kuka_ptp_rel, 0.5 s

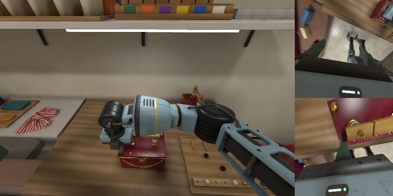R joints 94 2 -87 85 -103 91 -88, 428 70 932, 0 1 -100, -15 -99 -1, 0. L joints 132 69 -75 130 -56 112 -111, 288 301 1205, 0 0 -100, 0 -100 0, 110. Torso joints 474. Base. Head -7 37. Camera 151 -11 1409, 79 -10 -60, -12 -99 0

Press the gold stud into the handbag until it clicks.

R: PTP_REL {A1 1.06, A2 0.22, A3 0.80, A4 1.05, A5 0.90, A6 1.06, A7 0.64}
L: PTP_REL {A1 0.21, A2 0.02, A3 0.13, A4 0.25, A5 0.28, A6 0.01, A7 0.30}
